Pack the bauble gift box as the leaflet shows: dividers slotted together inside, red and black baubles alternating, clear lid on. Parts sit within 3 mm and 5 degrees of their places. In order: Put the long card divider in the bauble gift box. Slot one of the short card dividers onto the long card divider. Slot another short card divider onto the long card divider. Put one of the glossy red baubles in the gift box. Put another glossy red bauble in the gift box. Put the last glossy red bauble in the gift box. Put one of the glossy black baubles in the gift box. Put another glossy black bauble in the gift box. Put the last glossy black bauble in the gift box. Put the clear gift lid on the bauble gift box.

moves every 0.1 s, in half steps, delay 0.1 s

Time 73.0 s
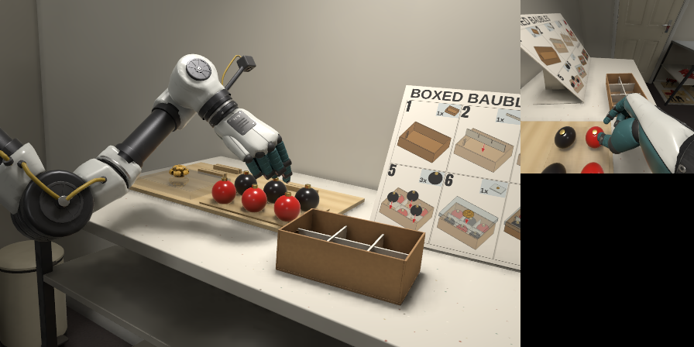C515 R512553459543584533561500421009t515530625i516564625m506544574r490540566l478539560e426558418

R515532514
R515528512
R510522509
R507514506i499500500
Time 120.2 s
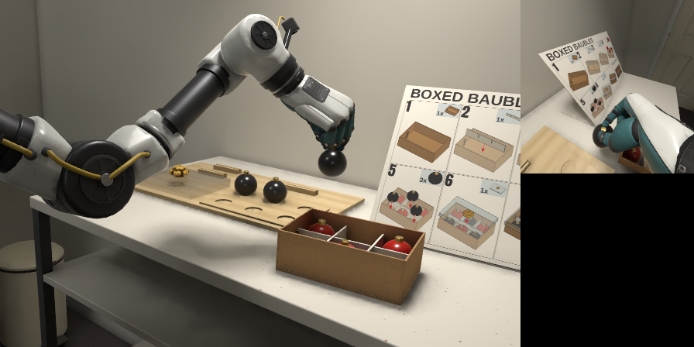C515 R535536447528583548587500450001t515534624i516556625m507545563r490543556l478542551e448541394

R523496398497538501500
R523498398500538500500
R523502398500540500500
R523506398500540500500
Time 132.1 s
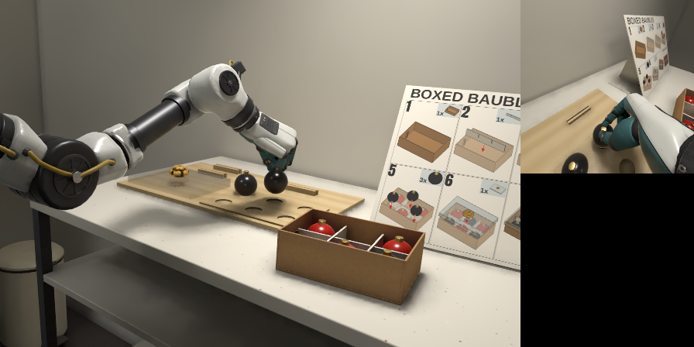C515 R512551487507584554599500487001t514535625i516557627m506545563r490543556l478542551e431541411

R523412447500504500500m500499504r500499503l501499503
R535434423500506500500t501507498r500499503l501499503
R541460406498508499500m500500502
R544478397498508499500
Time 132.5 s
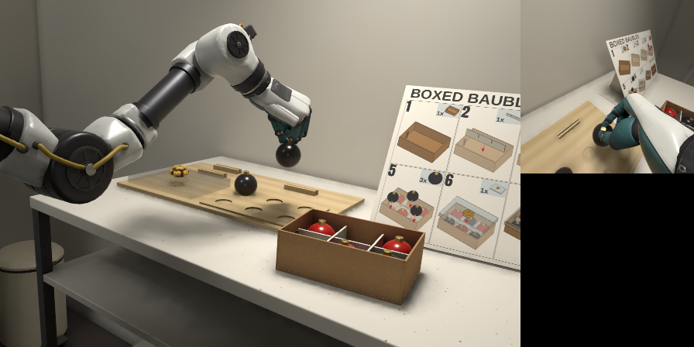C515 R519538473510584554598500482001t515535625i516557627m506544567r490542560l479541554e438541405

R544484397500508500500
R544490397500508500500
R544494397500508500500
R546498398500508500500
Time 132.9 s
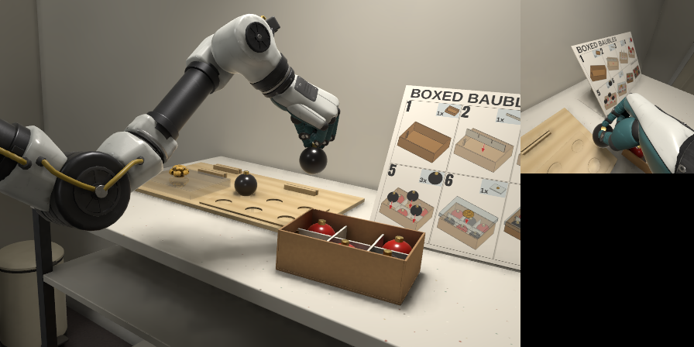C515 R529536452513584553597500477001t515535625i516557627m506544567r490542560l479541554e448544390

R547502396500508500500
R544508397500508500500
R542514403500506500500
R533520423500506500500
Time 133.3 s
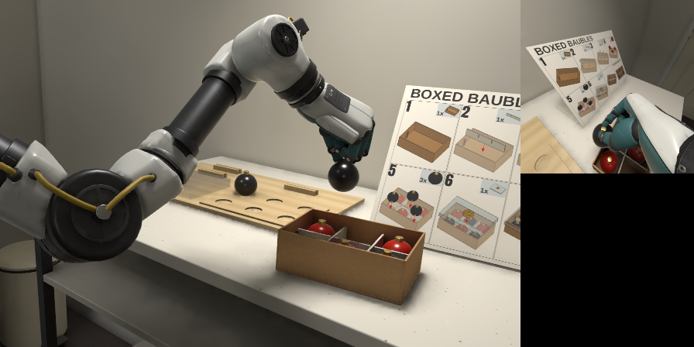C515 R538539431515584552596500472001t515535625i516557627m506544567r490542560l479541554e457545369

R521524446
R509526474
R502524488
hold
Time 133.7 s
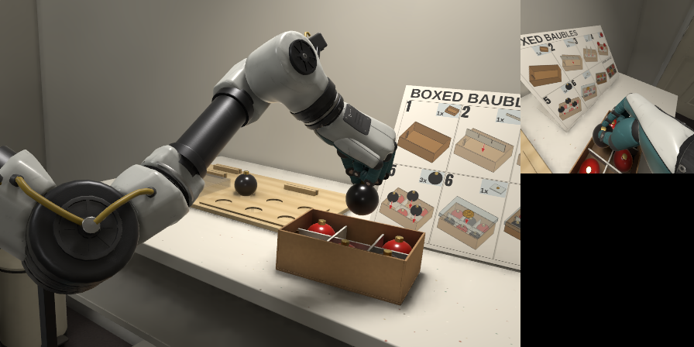C515 R542544423516584552596500470001t515535625i516557627m506544567r490542560l479541554e458545358

R496502499
hold
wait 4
R497502501
R497510503
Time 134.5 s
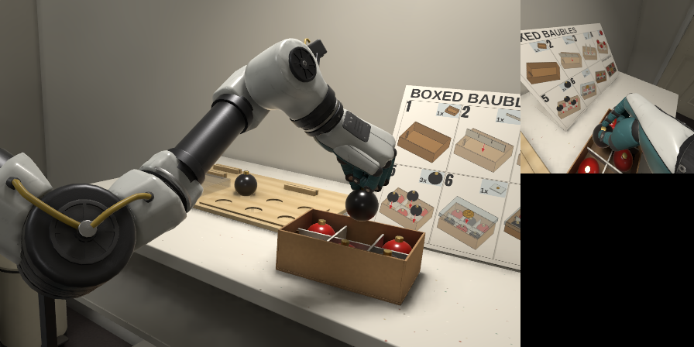C515 R542545423516584552595500470001t515535625i516557627m506544567r490542560l479541554e457546358

R497520503
R496526501
R496532499
R498538499
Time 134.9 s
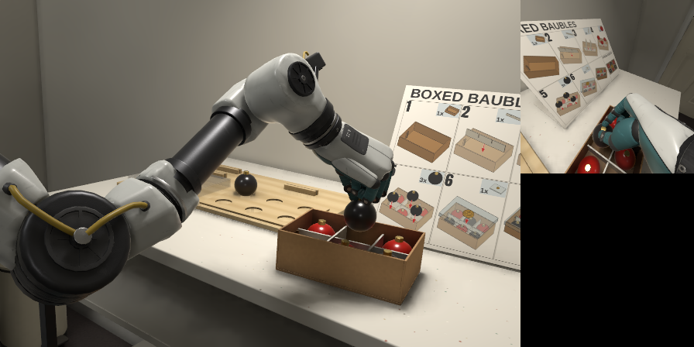C515 R542551424516584552596500470001t515535625i516557627m506544567r490542560l479541554e456548357

R498542499
R498540499
R496528499
R496514499
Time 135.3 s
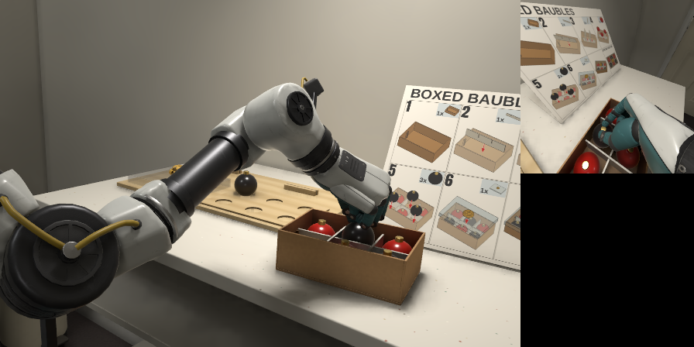C515 R542560424516584552595500470001t515535625i516557627m506544567r490542560l479541554e453551356

R496504499
hold
hold
R498496499
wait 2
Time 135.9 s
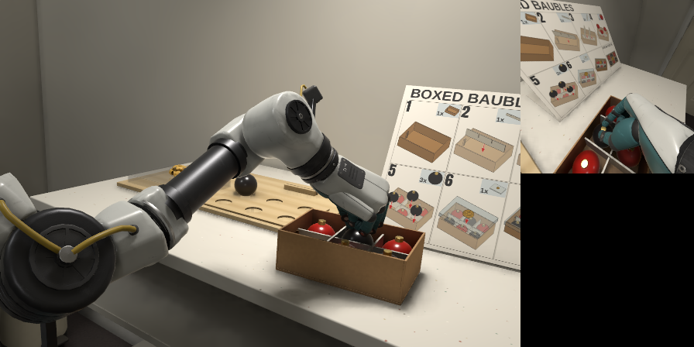C515 R542561424516584552595500470001t515535625i516557627m506544567r490542560l479541554e453551356

R498500499
R498504499
R496506499
R496504499
R498502499
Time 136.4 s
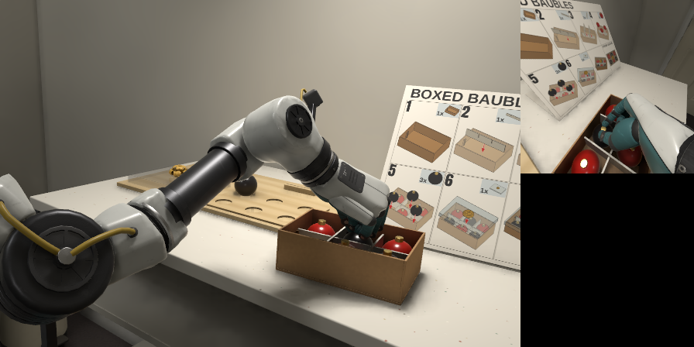C515 R542562424516584552595500470001t515535625i516557627m506544567r490542560l479541554e452552356

R498500499
Rt500508498i501491497
Rt500510497r500500499
Rt501510497i502490496m500500499l500500499
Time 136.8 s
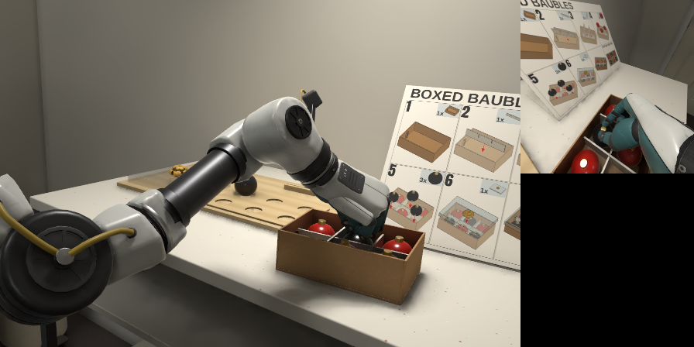C515 R542563424516584552595500470001t515534625i516556626m506544567r490542560l479541554e452552356

Rt501512497i502489496m500500498r500501498l500501498
Rt501512496i502488496m500500497r500501497
Rt500506498i500494498m500500499r500500499
Rt499500500i499500500m500500502r500499501l500499501
Rt500497500i500502500m500500502l500500501
Rt500496500i500504500l500500501
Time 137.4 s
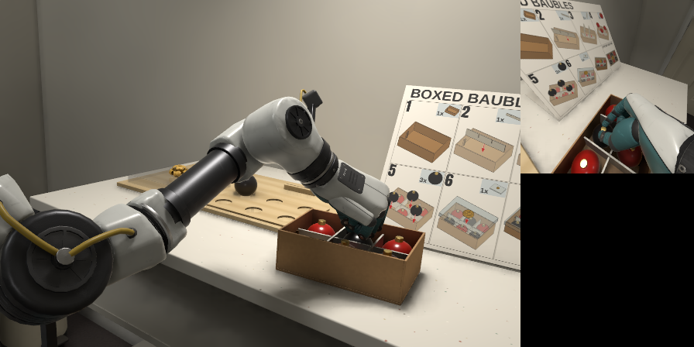C515 R542563424516584552595500470002t515533625i516557626m507544566r490542558l478541553e452552356

Rt500493499i499508499m500500502r500500502l500500502
Rt500495499i499508499r500500503
Rt500499500i499507499m500500502r500500504l501498503
Rt500502500i500501500m500500502l501498503
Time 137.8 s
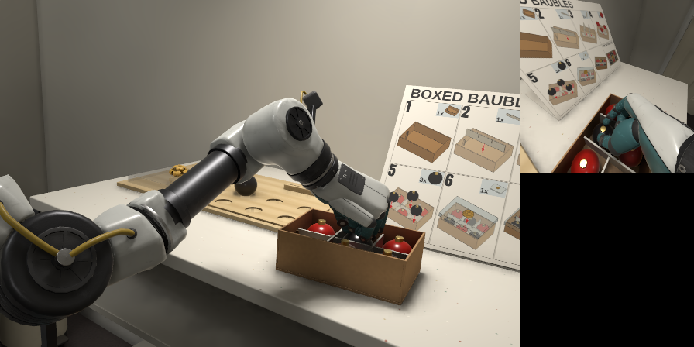C515 R542563424516584552595500470012t515527624i515564625m507544568r490541561l478541555e452552356

Rm500500502
Ri500497500m500500502r500500502l500499502
R498488499t500501500i500498500m500500502l500500502
R498474499m500500502
